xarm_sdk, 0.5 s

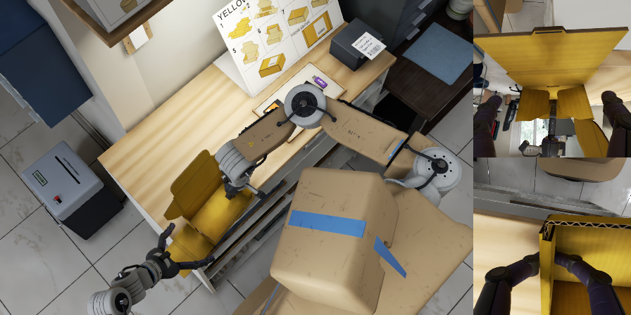R 405 -64 17, 13 -7 -99, -11 99 -9, 3, tips 0 -12 144, 0 8 144. L 380 145 34, 9 -79 -60, 99 11 0, 126, tips 0 72 147, 0 -73 146. Base. Camera -8 224 1347, 33 -24 -91, -69 -72 -6
right.set_servo_cartesian([405.4, -63.6, 17.4, -174.9, 7.2, -173.2])
right.set_gripper_position(20)
right.move_thumb(0.0, -11.6, 144.4)
right.move_index(0.0, 7.9, 144.2)
left.set_servo_cartesian([379.6, 144.8, 34.3, 179.9, 52.8, 96.4])
left.set_gripper_position(850)
left.move_thumb(0.0, 72.1, 146.6)
left.move_index(0.0, -73.4, 146.4)
base.move(0.0, 0.0, 0.0)

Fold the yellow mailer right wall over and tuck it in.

right.set_servo_cartesian([405.5, -64.0, 16.8, -174.9, 7.2, -173.2])
right.set_gripper_position(0)
right.move_thumb(0.0, 6.1, 135.2)
right.move_index(0.0, -18.2, 129.0)
left.set_servo_cartesian([388.8, 86.6, 24.4, 179.8, 52.1, 96.3])
left.move_thumb(0.0, 75.0, 145.6)
left.move_index(0.0, -73.6, 146.1)
base.move(0.0, 0.1, 0.0)
